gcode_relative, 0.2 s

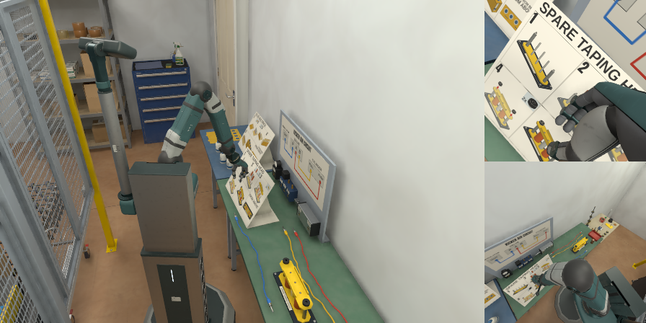R 347 -286 196, -1 22 -98, 50 -84 -19, 25, tips 15 27 124, 24 67 126, 6 67 125. Base. Camera -1208 -393 1234, 86 5 -52, 5 -100 0

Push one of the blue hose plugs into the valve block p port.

G91 G1 X-16.4 Y6.5 Z-41.4 A-6.0 B-4.3 C0.4 S24.6
